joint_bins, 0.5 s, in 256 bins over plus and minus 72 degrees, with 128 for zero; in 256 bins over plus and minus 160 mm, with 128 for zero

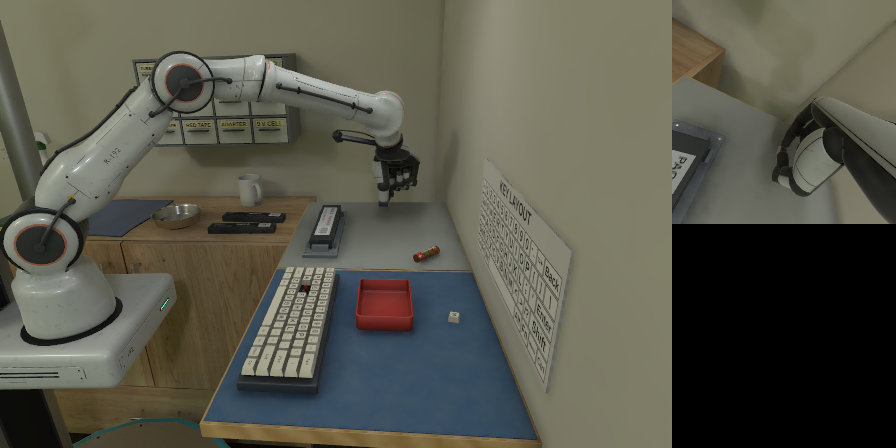R joints -24 42 66 20 60 -83, 695 404 26, 0 1 -100, 30 95 1, 1, tips 25 50 155, 26 81 157, 9 63 90, -14 59 81, -31 59 73. Torso joints 418. Base. Camera 594 -689 412, -3 93 -37, 100 2 -4

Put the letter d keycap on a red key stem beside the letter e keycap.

143 102 162 134 134 102 0 128 128 128 128 128 128 128 129 127 128 129 127 128 128 128 128 128 128 128
